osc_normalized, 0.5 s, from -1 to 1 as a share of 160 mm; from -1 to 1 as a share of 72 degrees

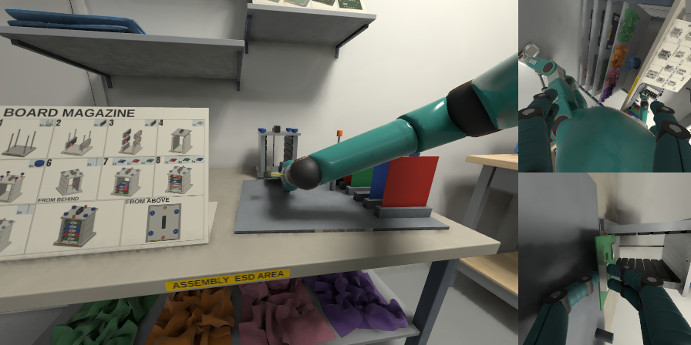R 518 -550 47, 70 -63 -33, 24 -22 94, 7, tips 0 -14 147, 12 10 146, -12 10 145. L 94 363 85, 40 -71 -58, 61 -27 75, 126, tips 0 75 145, 12 -74 147, -12 -74 147. Base. Head -46 16. Camera 173 -67 231, 67 -69 -28, -72 -70 0

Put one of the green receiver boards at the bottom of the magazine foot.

[0.045, -0.044, -0.011, 0.023, 0.029, 0.000, 1.00, 0.000, -0.027, 0.014, 0.000, 0.020, 0.010, 0.000, 0.022, 0.013, 0.000, 0.000, 0.000, 0.000, 0.000, 0.000, -1.00, 0.000, 0.000, 0.000, 0.000, 0.000, 0.000, 0.000, 0.000, 0.000, 0.000, 0.000, 0.000, 0.000, 0.000]
